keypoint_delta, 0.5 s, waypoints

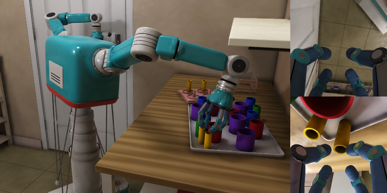R 213 386 805, -35 92 -19, 12 -16 -98, 32, tips 0 -22 123, 22 0 123, 0 23 123, -22 0 124. L -318 312 1834, -1 100 0, 59 0 -81, 31, tips 0 23 123, 22 0 123, 0 -22 123, -22 0 123. Base. Camera 474, 0 33 94, 100 -1 0

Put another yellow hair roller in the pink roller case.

R500550500505497477499505524t500513497i485500495m500485496r516500495 L499500500504500496499501503t500500500i501500500m500499500r499500500 B501500500
